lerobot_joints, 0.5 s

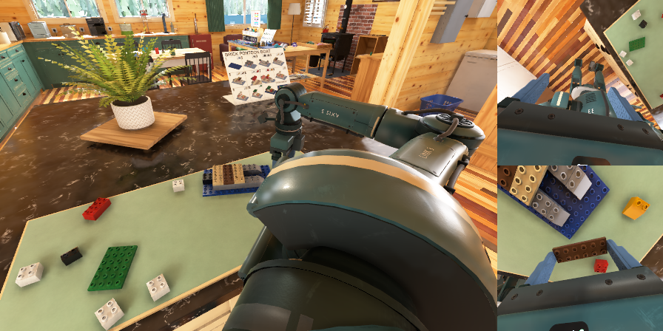R joints 96 118 -94 105 -92 93 -9, 211 -600 80, -1 0 -100, -7 -100 0, 95. L joints 163 30 -114 82 -31 115 -128, 312 164 488, 0 0 -100, 0 -100 0, 110. Torso joints 436. Base. Head -64 35. Camera 69 -79 461, 36 -73 -57, -90 -44 0
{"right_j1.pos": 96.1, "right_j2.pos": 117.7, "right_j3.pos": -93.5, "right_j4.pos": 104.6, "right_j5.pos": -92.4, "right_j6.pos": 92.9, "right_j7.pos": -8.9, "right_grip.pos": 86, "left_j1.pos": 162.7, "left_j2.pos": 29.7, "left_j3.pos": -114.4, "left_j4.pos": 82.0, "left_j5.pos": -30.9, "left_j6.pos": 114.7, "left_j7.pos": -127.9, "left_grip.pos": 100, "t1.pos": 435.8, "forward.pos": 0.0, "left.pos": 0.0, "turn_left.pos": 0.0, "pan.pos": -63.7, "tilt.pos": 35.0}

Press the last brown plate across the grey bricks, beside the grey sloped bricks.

{"right_j1.pos": 93.9, "right_j2.pos": 101.3, "right_j3.pos": -94.0, "right_j4.pos": 95.6, "right_j5.pos": -91.0, "right_j6.pos": 89.7, "right_j7.pos": -35.0, "right_grip.pos": 77, "left_j1.pos": 162.8, "left_j2.pos": 29.4, "left_j3.pos": -114.3, "left_j4.pos": 81.2, "left_j5.pos": -30.8, "left_j6.pos": 115.3, "left_j7.pos": -128.1, "left_grip.pos": 100, "t1.pos": 431.5, "forward.pos": 0.0, "left.pos": 0.0, "turn_left.pos": 0.0, "pan.pos": -63.7, "tilt.pos": 35.0}
